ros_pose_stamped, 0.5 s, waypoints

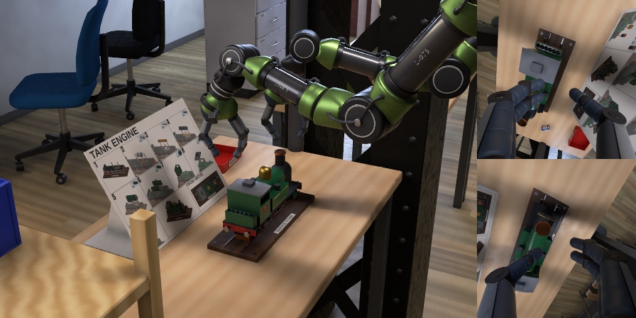R 608 41 1082, -11 -8 -99, -77 -62 14, 42, tips 0 -30 145, 12 29 147, -12 29 147. L 670 221 1083, -13 -6 -99, 92 37 -14, 38, tips 0 29 146, 12 -27 146, -12 -27 146. Base. Camera -261 1390 1756, 55 -72 -42, -80 -60 -2
right_pose: {position: {x: 0.6084, y: 0.0414, z: 1.0816}, orientation: {x: 0.899, y: -0.433, z: -0.030, w: 0.062}}
right_gripper: {position: 0.0418}
right_thumb: {thumb_x: 0.0000, thumb_y: -0.0300, thumb_z: 0.1453}
right_index: {index_x: 0.0115, index_y: 0.0289, index_z: 0.1466}
right_middle: {middle_x: -0.0115, middle_y: 0.0289, middle_z: 0.1466}
left_pose: {position: {x: 0.6700, y: 0.2207, z: 1.0830}, orientation: {x: -0.556, y: -0.828, z: 0.059, w: 0.037}}
left_gripper: {position: 0.0379}
left_thumb: {thumb_x: 0.0000, thumb_y: 0.0285, thumb_z: 0.1456}
left_index: {index_x: 0.0115, index_y: -0.0265, index_z: 0.1464}
left_middle: {middle_x: -0.0115, middle_y: -0.0265, middle_z: 0.1464}
base: {forward: 0.0000, left: 0.0000, turn_left: 0.000}

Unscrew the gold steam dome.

right_pose: {position: {x: 0.6083, y: 0.0419, z: 1.0818}, orientation: {x: 0.899, y: -0.433, z: -0.030, w: 0.062}}
right_gripper: {position: 0.0423}
right_thumb: {thumb_x: 0.0000, thumb_y: -0.0303, thumb_z: 0.1453}
right_index: {index_x: 0.0115, index_y: 0.0294, index_z: 0.1464}
right_middle: {middle_x: -0.0115, middle_y: 0.0294, middle_z: 0.1464}
left_pose: {position: {x: 0.6698, y: 0.2210, z: 1.0828}, orientation: {x: -0.556, y: -0.828, z: 0.060, w: 0.037}}
left_gripper: {position: 0.0381}
left_thumb: {thumb_x: 0.0000, thumb_y: 0.0286, thumb_z: 0.1450}
left_index: {index_x: 0.0115, index_y: -0.0269, index_z: 0.1465}
left_middle: {middle_x: -0.0115, middle_y: -0.0269, middle_z: 0.1465}
base: {forward: 0.0254, left: -0.0065, turn_left: 0.146}
